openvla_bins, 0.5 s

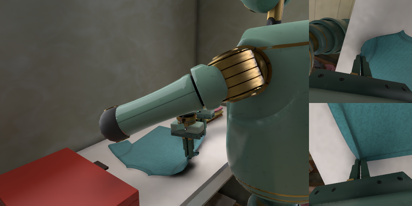R 228 135 1155, 12 96 25, -83 -4 55, 5. L 127 184 891, 11 96 27, -83 -6 55, 5. Base. Camera 1312, -3 -95 -32

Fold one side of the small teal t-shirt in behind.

119 119 131 111 137 101 16 98 105 140 113 136 106 14 128 128 128
